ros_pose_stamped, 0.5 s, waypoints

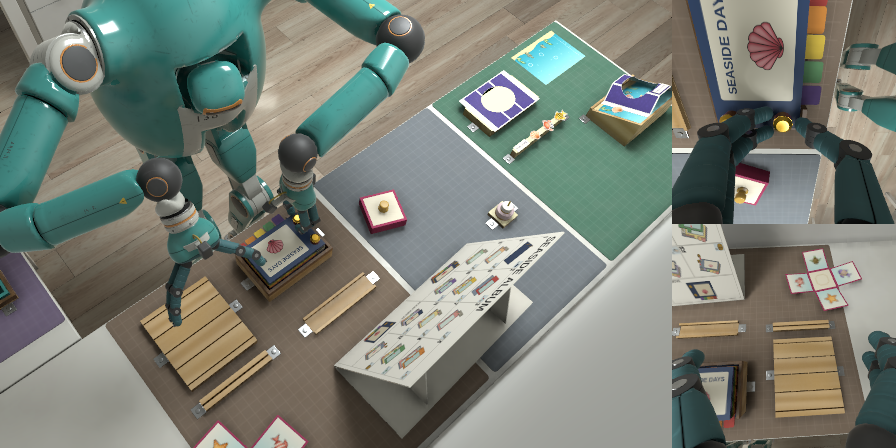R 489 -253 994, 63 -3 -77, -1 -100 3, 126, tips 0 -93 133, 12 92 135, -12 91 135. L 401 -5 879, -1 1 -100, -100 3 1, 23, tips 0 21 145, 12 -20 146, -12 -19 146. Base. Camera 914 -427 2016, -34 36 -87, 65 76 6
right_pose: {position: {x: 0.4891, y: -0.2534, z: 0.9944}, orientation: {x: 0.942, y: -0.002, z: 0.337, w: 0.016}}
right_gripper: {position: 0.1261}
right_thumb: {thumb_x: 0.0000, thumb_y: -0.0927, thumb_z: 0.1334}
right_index: {index_x: 0.0115, index_y: 0.0919, index_z: 0.1350}
right_middle: {middle_x: -0.0115, middle_y: 0.0911, middle_z: 0.1353}
left_pose: {position: {x: 0.4006, y: -0.0051, z: 0.8789}, orientation: {x: 0.696, y: -0.718, z: -0.005, w: 0.001}}
left_gripper: {position: 0.0231}
left_thumb: {thumb_x: 0.0000, thumb_y: 0.0206, thumb_z: 0.1449}
left_index: {index_x: 0.0115, index_y: -0.0202, index_z: 0.1464}
left_middle: {middle_x: -0.0115, middle_y: -0.0189, middle_z: 0.1460}
base: {forward: 0.0000, left: 0.0000, turn_left: 0.000}

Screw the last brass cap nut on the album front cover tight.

right_index: {index_x: 0.0115, index_y: 0.0918, index_z: 0.1350}
right_middle: {middle_x: -0.0115, middle_y: 0.0908, middle_z: 0.1352}
left_pose: {position: {x: 0.4015, y: -0.0080, z: 0.8790}, orientation: {x: 0.961, y: -0.276, z: -0.004, w: -0.001}}
left_gripper: {position: 0.0254}
left_thumb: {thumb_x: 0.0000, thumb_y: 0.0213, thumb_z: 0.1457}
left_index: {index_x: 0.0115, index_y: -0.0210, index_z: 0.1464}
left_middle: {middle_x: -0.0115, middle_y: -0.0210, middle_z: 0.1468}
